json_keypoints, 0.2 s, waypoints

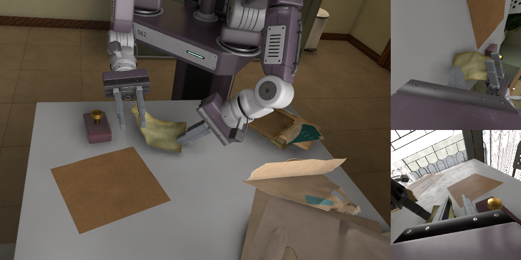R 519 134 56, 65 69 -33, 69 -71 -12, 36. L 447 235 17, 15 -65 -74, 17 -72 67, 0. Camera 1051 522 559, -73 -31 -61, -49 86 16
{"right": {"points": [441.3, 50.8, 95.7, 499.4, 153.3, 59.8, 538.2, 113.8, 53.0]}, "left": {"points": [428.4, 313.4, 105.8, 448.3, 228.0, 23.3, 445.0, 242.5, 9.9]}}

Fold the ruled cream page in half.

{"right": {"points": [439.2, 53.8, 113.7, 492.2, 158.4, 74.1, 534.8, 116.0, 65.7]}, "left": {"points": [428.3, 313.4, 103.4, 447.8, 228.3, 20.4, 444.3, 243.1, 6.9]}}
